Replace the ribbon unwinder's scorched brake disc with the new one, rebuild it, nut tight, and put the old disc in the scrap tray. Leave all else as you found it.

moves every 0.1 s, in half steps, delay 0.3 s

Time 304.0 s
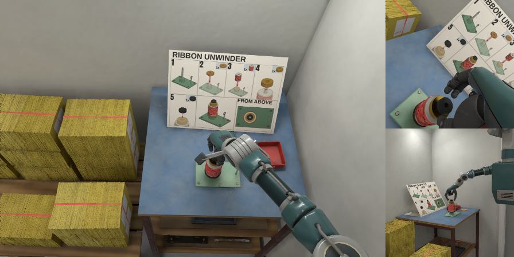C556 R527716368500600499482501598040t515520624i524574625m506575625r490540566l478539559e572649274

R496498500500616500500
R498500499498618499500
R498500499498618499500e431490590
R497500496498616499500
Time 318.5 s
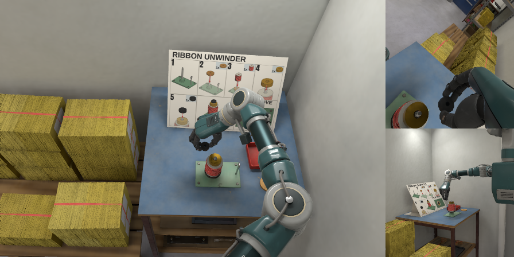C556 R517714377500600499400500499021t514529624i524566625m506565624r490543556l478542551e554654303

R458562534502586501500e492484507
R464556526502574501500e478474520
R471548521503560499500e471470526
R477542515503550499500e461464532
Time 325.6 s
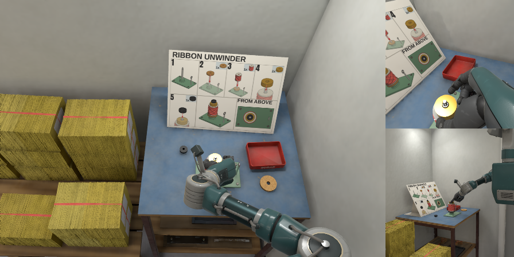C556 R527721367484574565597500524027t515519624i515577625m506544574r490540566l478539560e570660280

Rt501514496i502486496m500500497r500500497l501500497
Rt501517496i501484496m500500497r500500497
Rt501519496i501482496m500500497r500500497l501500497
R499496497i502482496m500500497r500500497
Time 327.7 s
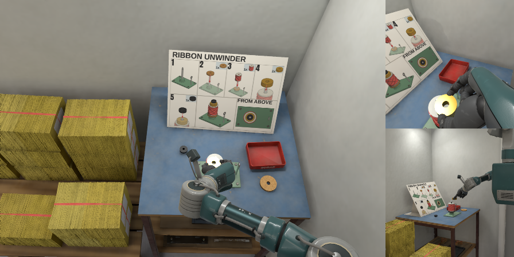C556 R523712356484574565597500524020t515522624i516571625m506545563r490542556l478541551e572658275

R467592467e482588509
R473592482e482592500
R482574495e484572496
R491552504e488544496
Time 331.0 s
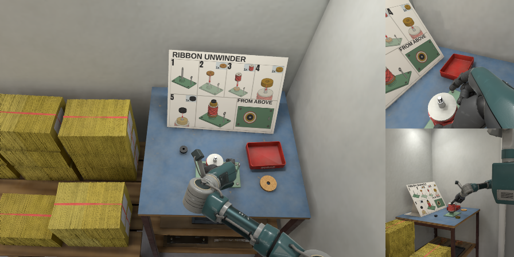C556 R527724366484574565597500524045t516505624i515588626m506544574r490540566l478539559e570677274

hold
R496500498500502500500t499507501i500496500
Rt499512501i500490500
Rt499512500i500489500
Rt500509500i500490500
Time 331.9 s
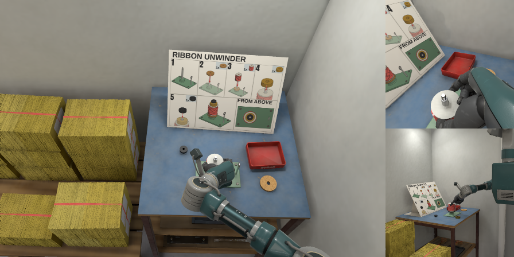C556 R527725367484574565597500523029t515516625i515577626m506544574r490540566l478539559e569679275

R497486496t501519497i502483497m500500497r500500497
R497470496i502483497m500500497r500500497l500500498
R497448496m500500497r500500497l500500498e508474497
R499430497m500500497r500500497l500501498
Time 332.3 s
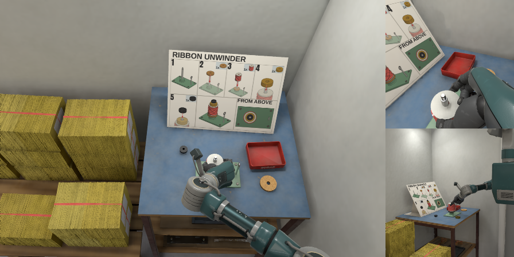C556 R527726367484574565597500523028t515516624i515576625m506544571r490540563l479540557e569679275

R499420497m500500497r500501497l500501498
R497420496
R497426496m500500497r500501498l500501498
R497438496
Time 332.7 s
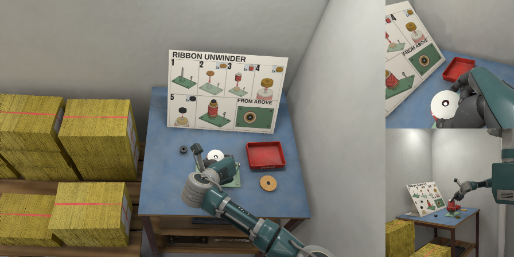C556 R527716367485574565597500523028t515517624i515575625m506544567r490540560l479540554e570675275

R498464499
R498486499m500501499r500501499
hold
hold
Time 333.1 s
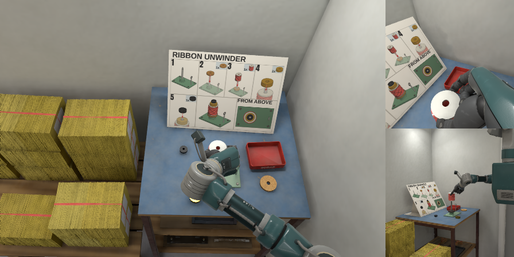C556 R527702367485574565597500523028t515517624i515575625m506544564r490541557l478541552e571671275

R488482498502496501500r499501499
R474470498502494501500
R447482498500492500500
R425512497500490500500e476516542
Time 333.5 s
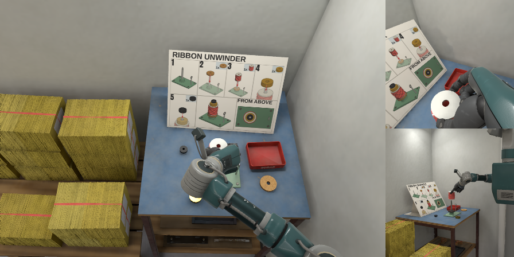C556 R527700367485574565597500523028t515517624i515575625m506545563r490542556l478541551e571671275

R412544500500490500500e471526548
R415564499500490500500e468534544
R424582499500490500500e468544535
R436592498500492500500e468550526
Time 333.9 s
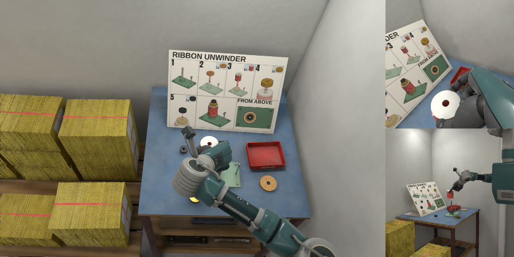C556 R517698367481574565596500529028t515517624i515575625m506545563r490542556l478541551e568672281

R449600498500494500500e473550518
R462600499500494500500e478546507
R479584498e487536500
R490564497500498500500e490524497
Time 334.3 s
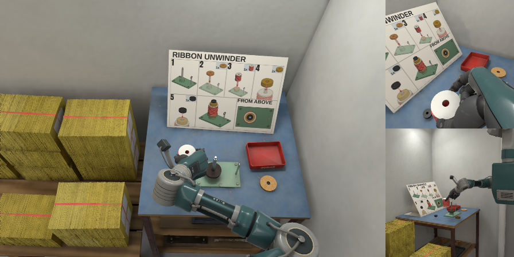C556 R502714367476574563594500535028t515517624i515575625m506545563r490542556l478541551e561680289

R495542497
R496528498
R498512499
hold
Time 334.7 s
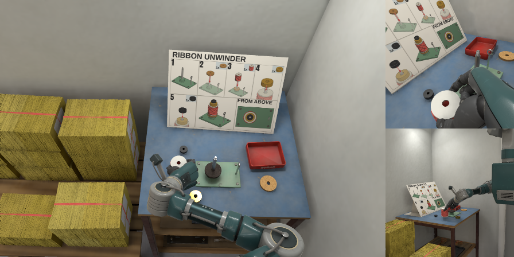C556 R497732367475574562593500537028t515517624i515575625m506545563r490542556l478541551e557688290

R499500497
hold
Rt501514498i501487498r500501500
Rt500505500i500496500r500501500
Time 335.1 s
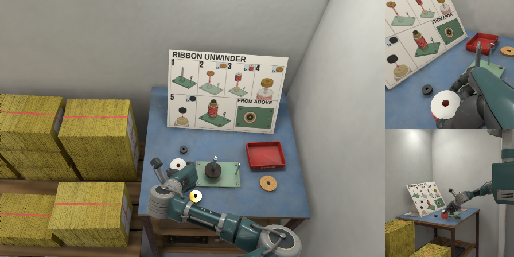C556 R496735367474574562593500538029t515516625i515576626m506545563r490543556l478541551e557690290

Rt500499500i500501500r500499500
Rt500499500i500501500r500499500
Rt500498500i500501500
R498500499t500498500i500502500
R499498497t500495500i500506500m500500502r500500501l500499501
R502492492t500490500i500511500m500499506r500498503l500499504
R504482484i500510500r500499506l500499503
R512472468m500500506r500499504l501499506
R526464455500504500500m500500506l501499504
R555470450500508500500r500500502l501499503
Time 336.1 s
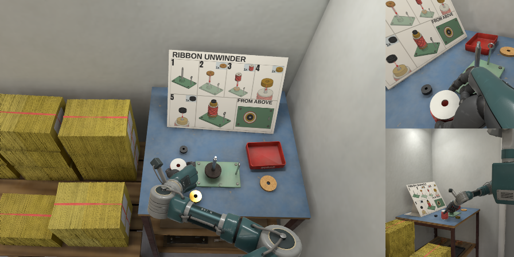C556 R497735366474574562593500538040t515509625i515584626m506544565r490541558l478541553e557690290

R579480455500510500500r500500502e552458434
R596498475500512500500m500500501r500500502l500500501e549456431
R599512495500512500500r500500502l500500501e538460439
R585528519500512500500r500500502
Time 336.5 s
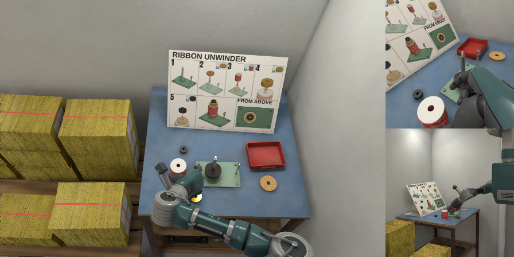C556 R503729359476574563594500535048t515504625i515590626m506544573r490540562l479539558e563686283

R565534536500510500500
R532540543500506500500
R508538540501504498500
R493530530
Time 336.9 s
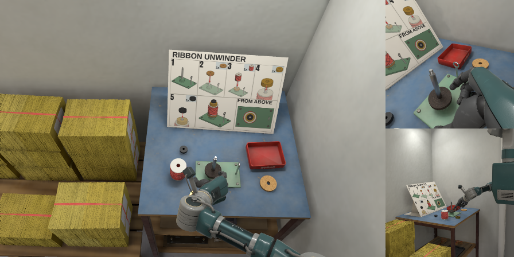C556 R523731357481574565596501527048t515504625i515590626m506544574r490540565l478539559e571679272

R492520520
R495510509
R497504501
hold
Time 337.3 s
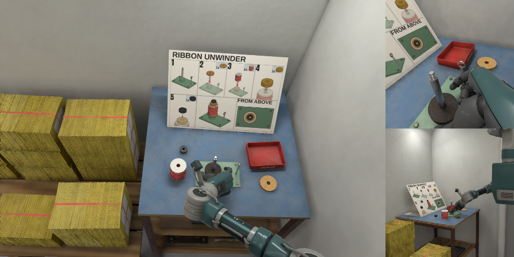C556 R527739366484574565597500524048t515504625i515590626m506544574r490540566l478539560e568682275

hold
Rt500501500i500498500
R499498497t500507500i500492500
Rt500511500i500489500
Rt500510500i500489500
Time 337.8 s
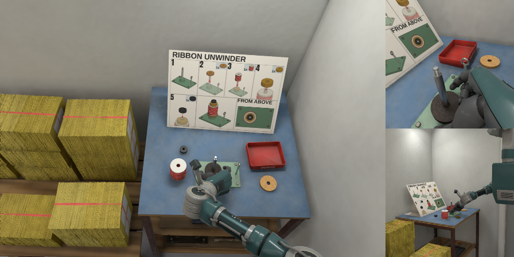C556 R527741367484574565597500524048t515504625i515590626m506544574r490540566l478539560e567683276

Rt500508500i500495500
Rt500499500i500498500
Rt500504499i500494499m500500499r500500499l500500499
R499496497t501507499i501491499m500500497r500500497l501500497
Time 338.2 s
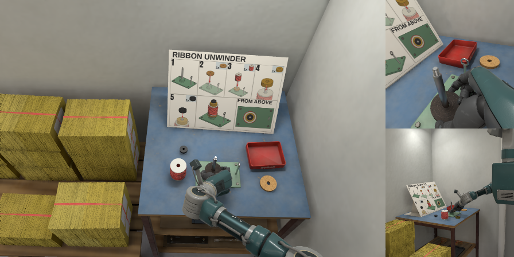C556 R527741367484574565597500524034t515513625i515579626m506544574r490540566l478539560e567683276

R499484497i501493499
R498466499t500510499i501491499m500500497r500500497l501501497
R496442498m500500497r500500497
R497422496m500500497l501500498
R497412496m500500497r500500497l500500498e512464495
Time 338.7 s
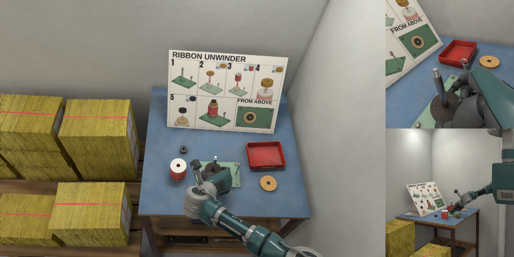C556 R527740367484574565597500524033t515512624i515578625m506544571r490540563l479539557e568683276

R499408497e512462495
R501414498498498499500m500500497r500501497l500500498e510466494
R506426501496494500500e511470488
R526448511494488499500m500500497l500501498
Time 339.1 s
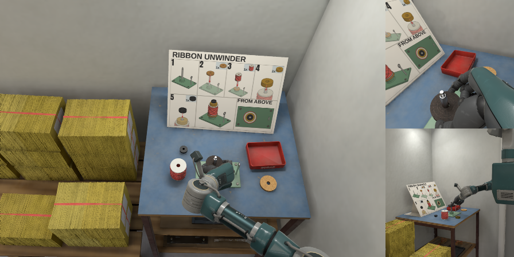C556 R527726367484574565597500524033t515513624i515578625m506544568r490540560l479540554e569678275

R549470523492482498500
R573494533488478496500m500501498r499501499
R589510541488476494500
R593524546488474494500
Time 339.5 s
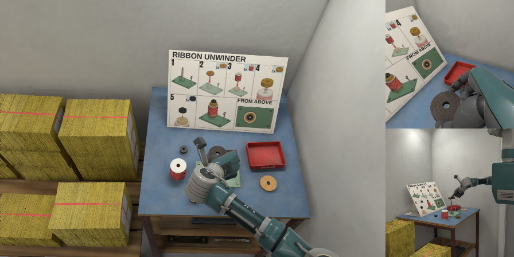C556 R529711368482576563596500528033t515513624i515578625m506544564r490541557l479540552e572671273

R592534545489476494500r500502499l500501499
R589542541490478493500
R587550540490480493500
R581560540492480494500
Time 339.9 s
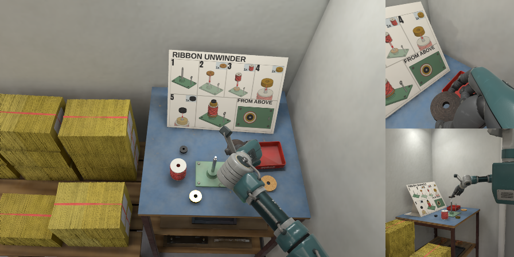C556 R546713376474582552590501544033t515513624i515578625m506545563r490541556l478541551e574668266

R574566536492482494500e488512532
R558564528495486493500
R542552519497490494500
R519534507
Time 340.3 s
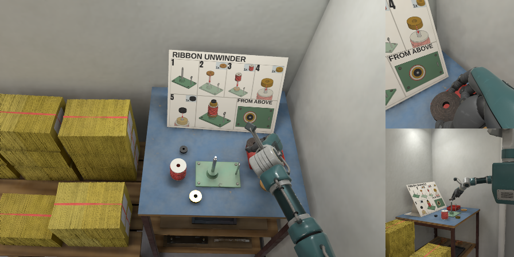C556 R564723384470586542582501557033t515513624i515578625m506545563r490543555l478542550e573670268

hold
R496500498
hold
R498502499
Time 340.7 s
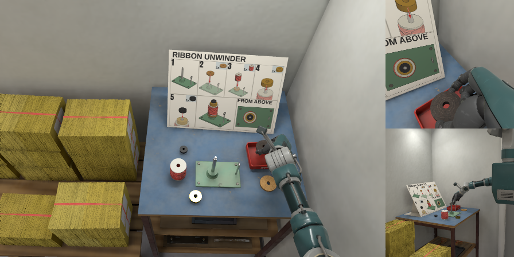C556 R573734388470588536578500563033t515513624i515578625m506545563r490543555l478542550e571672273

R497518496
R498536495
R498546495
R497544496
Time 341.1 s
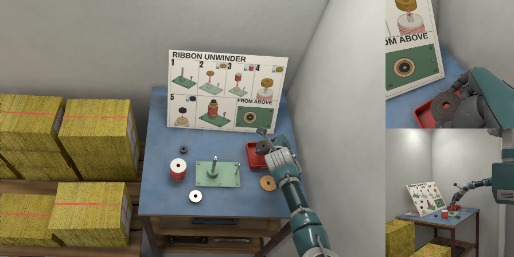C556 R573734389470588537578500563033t515513624i515578625m506545563r490543555l478542550e571672274

R496536498
R496524498
R499510497
hold
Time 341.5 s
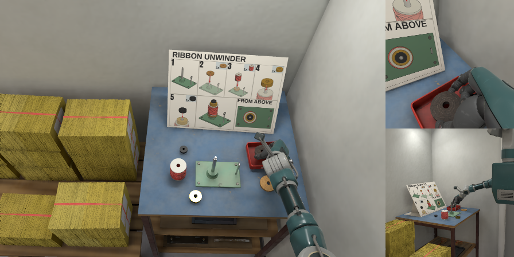C556 R573743388470588537578500563033t515513624i515578625m506545563r490543555l478542550e570675275

hold
R496498498t500504500i500495500
Rt500499500i500499500
Ri500501500
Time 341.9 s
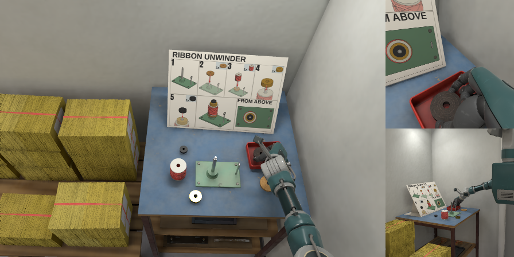C556 R573746388470588537578500563033t515513624i515578625m506545563r490543555l478542550e570677275

Rt500499500i500502500
Rt500498500i500502500
Rt500497500i500503500
R500488496t500492500i500509500m500499504r500498504l500499503
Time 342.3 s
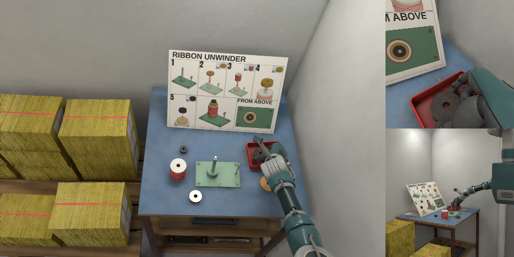C556 R573746388470588537578500563036t515511624i515579625m506545563r490543555l478542550e570677275

R502476492m500499506r500499503
R504458484t500496500m500500506r500498506l501498506
R506448471504506502500m500500506r500499504l501499503
R505448446508516506500m500500505
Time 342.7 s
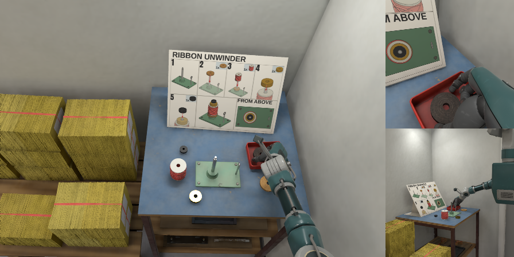C556 R574745388470588537578500563044t515505624i515586626m506544565r490542558l478541552e570677275

R506460422512526508500t500501500m500500504r500500502l500500502
R507480409515532510500r500500502
R507498409517534511500m500500501r500500502
R507514409518534509500r500500502l501500502
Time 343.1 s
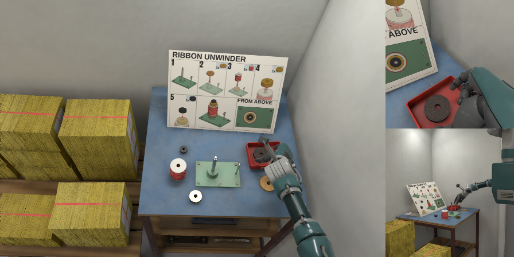C556 R575735380471586542582500557048t515503624i515589625m506544573r490541562l478540556e573672268

R507520407519534507500r500500502
R506520413517528506500
R506518427512520506500
R505512455507510504500
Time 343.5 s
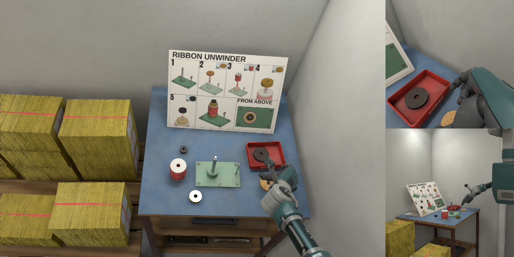C556 R577735362478579558593499536047t515504624i515589625m506544574r490540565l479539559e577665252

hold
hold
hold
hold
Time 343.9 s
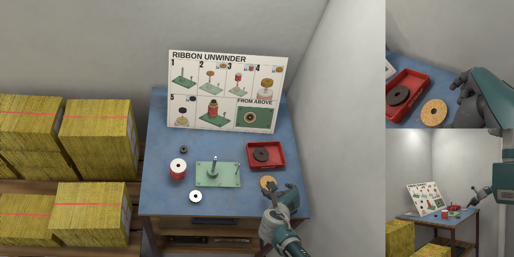C556 R579738350484573566597500524047t515504624i515589625m506544574r490541566l479539559e578660245

hold
R493512510
R490528524
R488538532
R488534532
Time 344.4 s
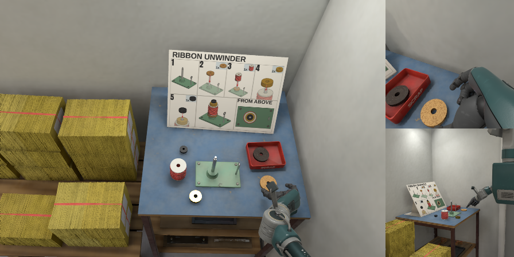C556 R579738350484573566597500524047t515504624i515589625m506544574r490541566l479539559e578660245

R490526524
R492518516
hold
R497502501
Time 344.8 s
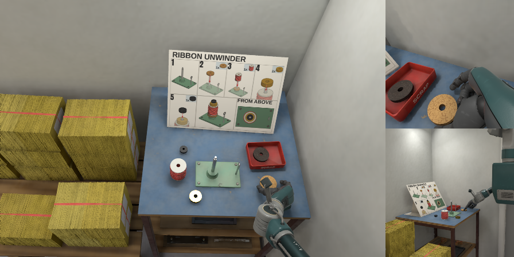C556 R576746357483573566597500524047t515504624i515589625m506544574r490541566l479539559e577667251

hold
Rt499500500
Rt499503500i500498500
Rt499508500i500492500
Rt499512500i500488500
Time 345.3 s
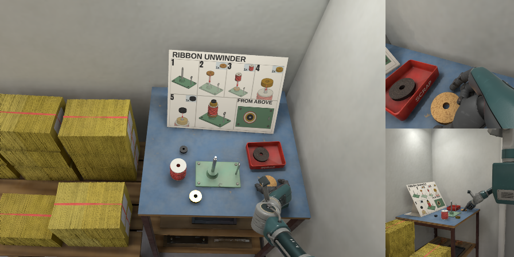C556 R576747358483573566597500524048t516504624i515589625m506544574r490541566l479539559e577669253

Rt499512500i500488500
Rt499502500i500498500
Rt499505500i500495500m500500498r500500498l500500498
Rm500500497r500500497
Rt499507499i500493499m500500497r500500497l500500497
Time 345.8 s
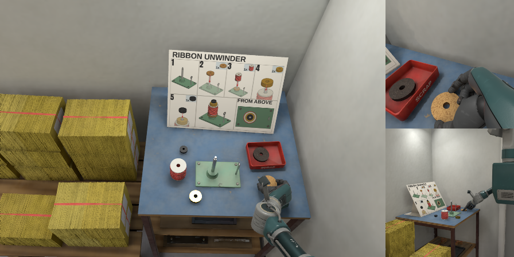C556 R576747359484573566597500524035t516512625i515580626m506544574r490541566l479539559e577669253

Rm500500497r500500497
Rt499507499m500500497r500500497l501501498
Rm500500497r500500497l501501498
R497494496
R497488496i501493500m500500497r500501498l500500498
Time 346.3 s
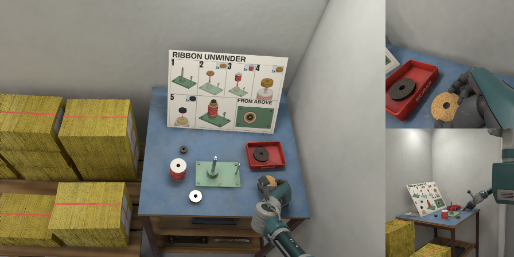C556 R576747359484573566597500524034t516512624i515579625m506544570r490540562l479540556e577669253

R498480499
R498478499
R498482499
hold
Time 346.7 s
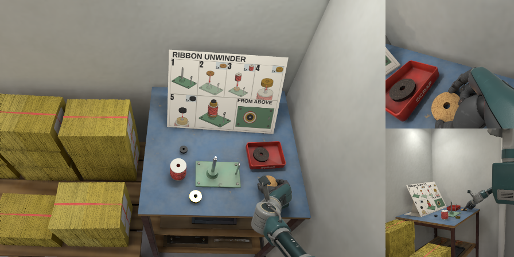C556 R576746358484573566597500524034t515513624i515580625m506544566r490541559l479540554e577669253

hold
hold
R490474497
R478448495498500499500
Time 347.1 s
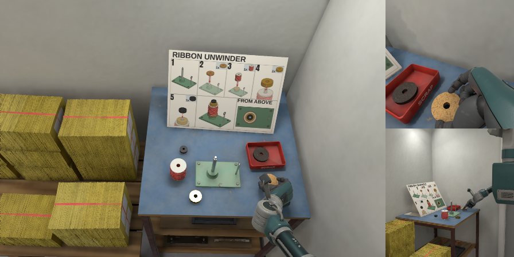C556 R576744359484573566597500524034t515513624i515580626m506544565r490541559l479540553e577668252

R456428493
R433426490t501507500i500493499
R414430492
R408438491
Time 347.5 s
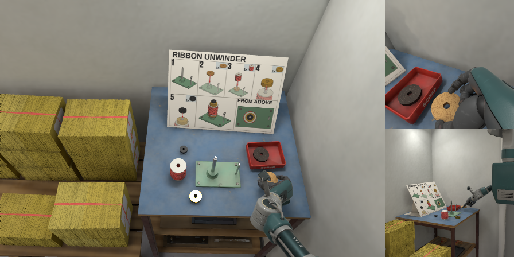C556 R574737358484574566597500524034t515513624i515580626m506544565r490541559l479540553e577666251

R401446492
R399452491e498512530
R397454490
R399454491
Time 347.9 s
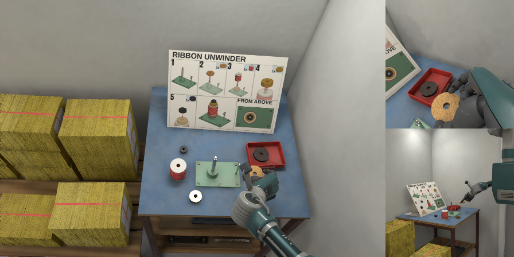C556 R557723357484574565597500524034t516512625i515579625m506544565r490541559l479540553e578664250

R411464490
R431472494
R462484496
R484492496
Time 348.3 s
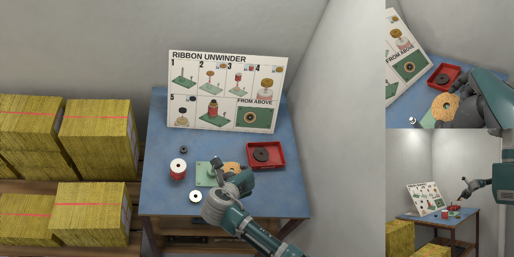C556 R536714355484574566597500524034t516512625i515579625m506544565r490541559l479540553e576667258

hold
hold
R492498520
R487498543
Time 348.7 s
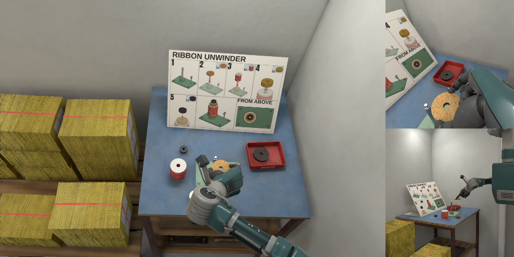C556 R530711355484574566597500524034t516512625i515579625m506544565r490541559l479540553e575670264

R482500556
R484504553
R488510537502500501500
R494518517
